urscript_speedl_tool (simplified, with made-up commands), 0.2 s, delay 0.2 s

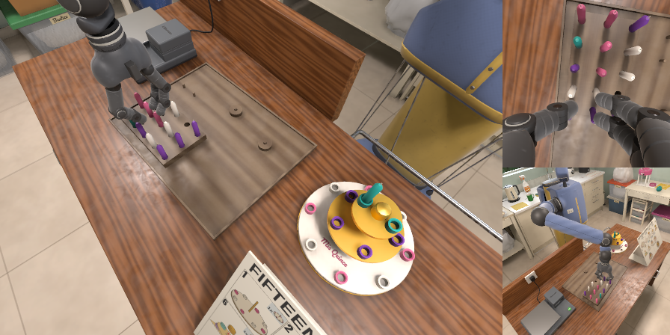R -249 450 418, 2 100 1, 66 -2 75, 22, tips 0 -23 176, 15 22 178, -15 22 178. Camera 594, 0 86 50, 100 0 0

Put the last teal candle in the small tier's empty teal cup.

speedl(in_tool([0.164, -0.038, 0.048, 0.00, 0.00, 0.00]), a=5)
rq_move(218)
set_thumb([0.000, 0.000, 0.000])
set_index([0.000, 0.000, 0.000])
set_middle([0.000, 0.000, 0.000])
